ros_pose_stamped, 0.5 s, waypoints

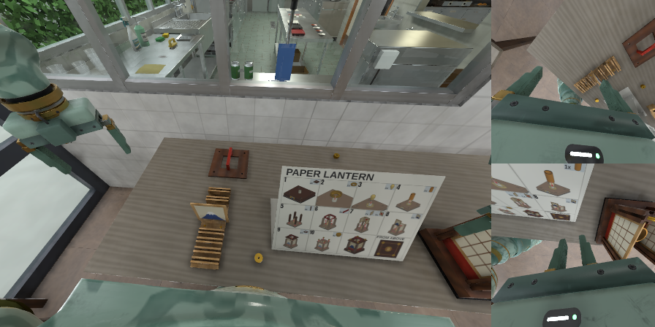R 291 -476 1045, 1 -1 -100, 33 -94 1, 24. L 349 364 1137, 0 0 -100, 57 -82 0, 110. Base. Camera 128 6 1413, 64 5 -77, 8 -100 0
right_pose: {position: {x: 0.2913, y: -0.4761, z: 1.0450}, orientation: {x: 0.986, y: 0.167, z: 0.004, w: 0.003}}
right_gripper: {position: 0.0238}
left_pose: {position: {x: 0.3487, y: 0.3642, z: 1.1366}, orientation: {x: 0.954, y: 0.299, z: -0.001, w: 0.001}}
left_gripper: {position: 0.1100}
base: {forward: 0.0000, left: 0.0000, turn_left: 0.000}

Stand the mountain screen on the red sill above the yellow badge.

right_pose: {position: {x: 0.3097, y: -0.2760, z: 1.0501}, orientation: {x: 0.934, y: 0.357, z: 0.005, w: -0.003}}
left_pose: {position: {x: 0.3488, y: 0.3642, z: 1.1366}, orientation: {x: 0.954, y: 0.299, z: -0.001, w: 0.001}}
base: {forward: -0.0001, left: -0.0001, turn_left: -0.001}
